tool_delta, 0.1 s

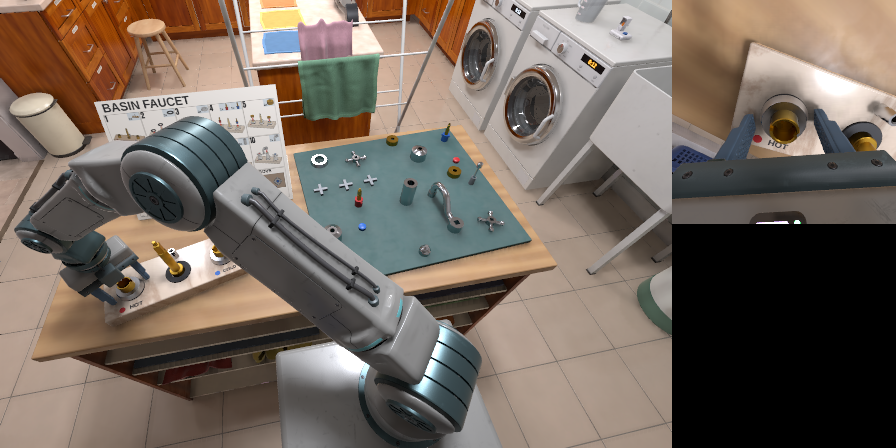R -456 631 296, -1 100 0, 64 0 77, 67. Base. Camera 682, 0 80 59, 100 0 0

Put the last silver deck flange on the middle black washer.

R500500487 B500500500
